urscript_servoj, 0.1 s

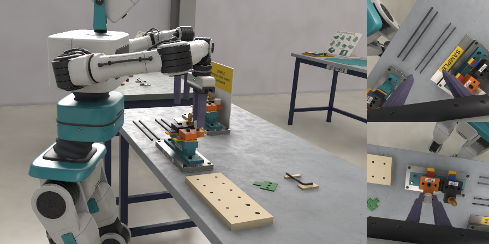R joints 102 14 -92 96 -79 90 -125, 412 0 137, 0 0 -100, -45 89 0, 26. L joints 100 71 -83 130 -77 100 -137, 330 281 152, 0 0 -100, 30 95 0, 87. Torso joints 366. Base. Camera 455 -1417 546, -6 96 -28, 100 8 5
servoj([1.7797, 0.2379, -1.6058, 1.6730, -1.3707, 1.5643, -2.1743]) # right
rq_move(202) # right
servoj([1.7383, 1.2389, -1.4463, 2.2743, -1.3467, 1.7472, -2.3886]) # left
rq_move(82) # left
set_torso([0.366])
set_base([0.000, 0.000, 0.0000])

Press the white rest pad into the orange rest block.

servoj([1.7787, 0.2379, -1.6065, 1.6730, -1.3713, 1.5634, -2.1747]) # right
rq_move(254) # right
set_base([0.000, 0.000, -0.0004])
